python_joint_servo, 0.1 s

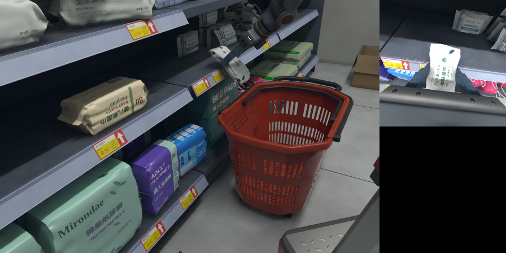R joints -9 36 107 -83 -25 56, 854 225 533, 51 51 -69, 70 -71 0, 79. Torso joints 238. Camera -264 595 879, 87 -15 -48, -20 -98 -6
arm.servo_j([-0.153, 0.632, 1.865, -1.446, -0.442, 0.970])
arm.gripper.move(0.079)
torso.move(0.238)

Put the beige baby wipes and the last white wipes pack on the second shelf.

arm.servo_j([-0.184, 0.683, 1.755, -1.461, -0.435, 1.026])
arm.gripper.move(0.075)
